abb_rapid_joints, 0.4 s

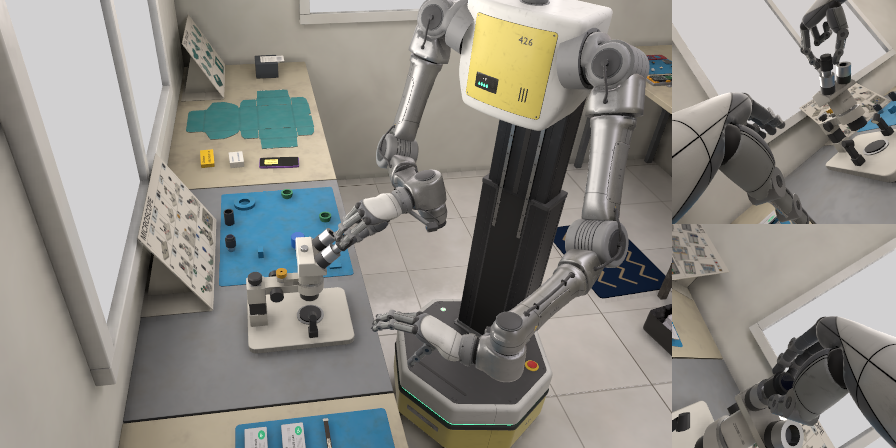R joints 17 7 -51 95 -57 -80 55, 604 -67 1038, 53 -44 -72, 81 3 58, 24, tips 15 28 134, 26 68 136, 7 69 135, -11 47 60. L joints 25 23 -8 63 112 -62 -92, 672 158 927, 30 -68 -67, -27 61 -74, 104, tips 9 10 133, 25 -112 135, 6 -113 135, -11 -113 131. Torso joints 917. Base. Camera 1396 696 1891, -57 -57 -59, -71 70 1
T_ROB_R: MoveAbsJ [17.4,6.8,-51.4,94.8,-57.4,-80.3,55.5], vmax, fine, tool0;
T_ROB_R: g_MoveTo 23.9;
T_ROB_R: Set_thumb [14.9,28.2,133.7];
T_ROB_R: Set_index [25.8,67.7,135.7];
T_ROB_R: Set_middle [6.6,68.8,135.4];
T_ROB_R: Set_ring [-10.6,46.6,60.3];
T_ROB_L: MoveAbsJ [24.9,23.0,-7.8,63.3,112.1,-62.4,-91.9], vmax, fine, tool0;
T_ROB_L: g_MoveTo 103.7;
T_ROB_L: Set_thumb [8.8,10.0,133.1];
T_ROB_L: Set_index [24.9,-112.4,134.9];
T_ROB_L: Set_middle [6.5,-112.6,135.3];
T_ROB_L: Set_ring [-11.4,-113.3,131.3];
Set_torso [917.4];
Set_base [0.0,0.0,0.0];

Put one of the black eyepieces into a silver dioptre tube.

T_ROB_R: MoveAbsJ [17.5,7.3,-51.1,93.9,-57.1,-79.3,56.4], vmax, fine, tool0;
T_ROB_R: g_MoveTo 8.8;
T_ROB_R: Set_thumb [12.9,49.2,127.6];
T_ROB_R: Set_index [24.6,56.0,132.5];
T_ROB_R: Set_middle [6.0,59.9,131.3];
T_ROB_L: Set_thumb [8.8,9.9,133.1];
T_ROB_L: Set_middle [6.5,-112.5,135.3];
